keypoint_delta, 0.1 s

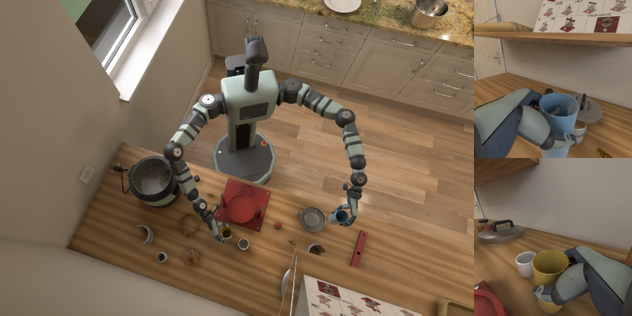R -52 1466 190, 76 64 -11, -10 -6 -99, 46, tips 16 12 105, 17 71 106, 3 71 106, -11 69 102. L 460 1299 229, -69 59 -42, -50 4 87, 46, tips 15 -4 105, 16 -62 106, 3 -63 106, -12 -61 102. Base. Camera 1527, 0 93 38, 100 0 0

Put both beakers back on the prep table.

R500500500498499485501501515t499529492i500489499m501484497r500496500 L500500500507499487493500513t499461492i501525491m501513496r500504499 B500500500
